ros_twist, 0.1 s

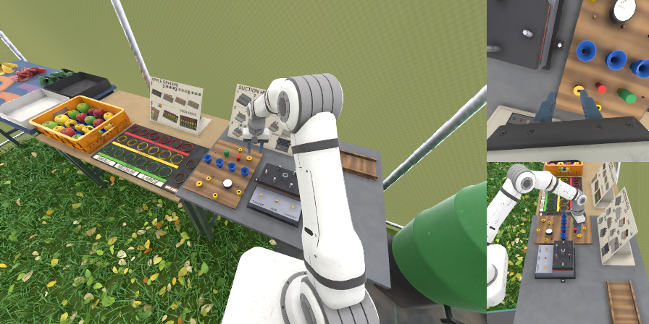R 584 293 115, -1 -1 -100, -24 97 -1, 43. Base. Camera -3 173 737, 62 19 -77, 29 -96 0

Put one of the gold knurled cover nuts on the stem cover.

twist: {linear: {x: 0.038, y: 0.077, z: -0.087}, angular: {x: -0.05, y: -0.05, z: 0.11}}
gripper: {position: 0.043}
cmd_vel: {linear: {x: 0.000, y: 0.000}, angular: {z: 0.00}}
